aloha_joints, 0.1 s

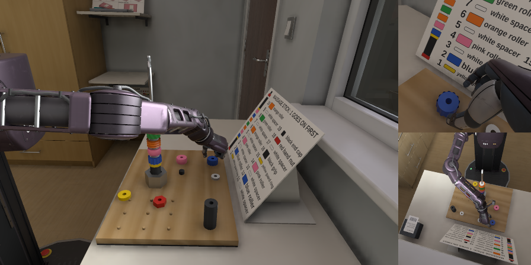R joints 91 17 -114 74 64 -34 86, 635 36 68, 0 39 -92, 100 0 0, 33, tips 13 8 104, 12 71 105, 5 36 62, -8 34 55, -17 33 50. Torso joints 535. Base. Camera 450 -653 472, 17 90 -41, 98 -17 2
[1.597, 0.294, -1.988, 1.285, 1.115, -0.587, 1.503, 0.41, 0.013, 0.008, 0.104, 0.012, 0.071, 0.105, 0.005, 0.036, 0.062, -0.008, 0.034, 0.055, -0.017, 0.033, 0.050, 0.535, 0.000, 0.000, 0.000]

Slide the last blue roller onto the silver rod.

[1.549, 0.258, -1.984, 1.239, 1.073, -0.574, 1.526, 0.32, 0.013, 0.011, 0.104, 0.012, 0.067, 0.105, 0.005, 0.036, 0.062, -0.008, 0.034, 0.055, -0.017, 0.032, 0.050, 0.535, 0.000, 0.000, 0.000]
